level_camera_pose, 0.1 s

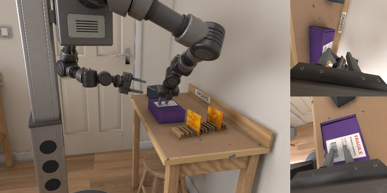R 112 378 1076, -13 82 56, 97 -1 24, 28. L -4 310 1117, 94 25 23, 25 -97 6, 50. Base. Camera 1260, 1 31 95, 100 -4 0
R528595519487582556597499524028 L499578529594525523525403506050 B500500500

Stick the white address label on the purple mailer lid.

R528596519490582557597496524028
